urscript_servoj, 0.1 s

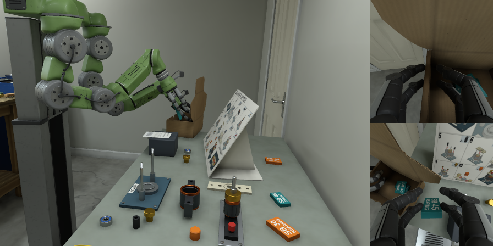R joints -44 -17 83 63 26 -125 161, 489 89 182, 52 9 -85, 16 -99 0, 33, tips 18 -25 147, 18 24 146, -18 25 146, -18 -25 147. L joints 33 -16 43 86 65 -94 73, 566 338 66, 73 -22 -65, -29 -96 0, 21, tips 18 17 146, 18 -20 147, -18 -20 147, -18 18 147. Torso joints 708. Base. Camera 474 -1178 432, 3 97 -26, 100 -2 3
servoj([-0.7623, -0.2990, 1.4413, 1.0924, 0.4525, -2.1730, 2.8018]) # right
rq_move(189) # right
set_thumb([0.018, -0.025, 0.147]) # right
set_index([0.018, 0.024, 0.146]) # right
set_middle([-0.018, 0.025, 0.146]) # right
set_ring([-0.018, -0.025, 0.147]) # right
servoj([0.5738, -0.2749, 0.7545, 1.5068, 1.1307, -1.6469, 1.2681]) # left
rq_move(213) # left
set_thumb([0.018, 0.017, 0.146]) # left
set_index([0.018, -0.020, 0.147]) # left
set_middle([-0.018, -0.020, 0.147]) # left
set_ring([-0.018, 0.018, 0.147]) # left
set_torso([0.708])
set_base([0.000, 0.000, 0.0000])

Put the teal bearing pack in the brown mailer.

servoj([-0.7619, -0.2968, 1.4466, 1.0898, 0.4570, -2.1799, 2.8045]) # right
rq_move(188) # right
set_index([0.018, 0.025, 0.147]) # right
set_middle([-0.018, 0.008, 0.141]) # right
set_ring([-0.018, -0.008, 0.141]) # right
servoj([0.5221, -0.3399, 0.7628, 1.5799, 1.0709, -1.6122, 1.3236]) # left
rq_move(218) # left
set_thumb([0.018, 0.012, 0.146]) # left
set_index([0.018, -0.021, 0.147]) # left
set_middle([-0.018, -0.021, 0.146]) # left
set_ring([-0.018, 0.013, 0.147]) # left
set_torso([0.705])
